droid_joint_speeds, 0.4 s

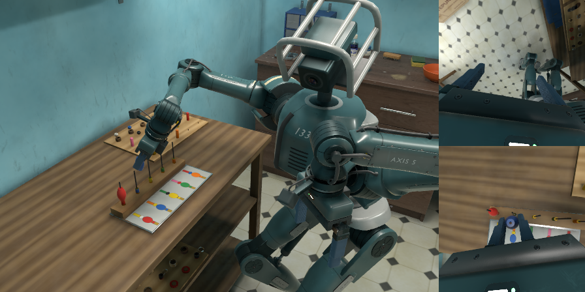R joints 106 37 -96 104 -107 94 97, 528 -184 154, 43 -26 -86, -53 -85 -1, 26. L joints 25 127 1 117 133 -98 22, 270 379 281, 0 0 -100, 0 -100 0, 110. Torso joints 243. Base. Camera 611 828 822, -27 -80 -53, -94 33 -2

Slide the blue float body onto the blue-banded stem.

[-0.03, 0.02, -0.01, -0.13, -0.04, -0.07, -0.14, 1.00, 0.00, 0.00, 0.00, 0.00, 0.00, 0.00, 0.00, 0.00, 0.000, 0.000, 0.000, 0.000]
